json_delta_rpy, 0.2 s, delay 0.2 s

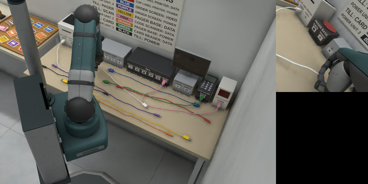R 268 495 891, -3 1 -100, 46 89 0, 0, tips 18 37 106, 20 50 107, 7 45 63. Base. Camera -56 -688 2039, 31 60 -74, 92 -39 6

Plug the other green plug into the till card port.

{"arm": {"position": {"x": -3.0, "y": 20.9, "z": 9.1}, "rotation": {"roll": 0.1, "pitch": 0.3, "yaw": 0.5}}}
